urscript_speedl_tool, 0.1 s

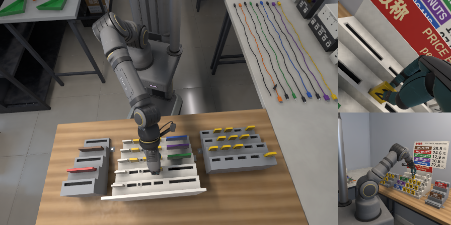R -51 658 115, 1 100 -9, 5 -9 -99, 0, tips 13 31 104, 14 47 105, 6 38 53. Base. Camera 1625, -1 89 46, 100 1 0

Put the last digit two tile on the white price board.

speedl(in_tool([0.000, 0.000, 0.000, 0.00, 0.00, 0.00]), a=5)
rq_move(255)
set_thumb([0.000, 0.000, 0.000])
set_index([0.000, 0.000, 0.000])
set_middle([0.000, 0.000, 0.000])
set_base([0.000, 0.000, 0.00])
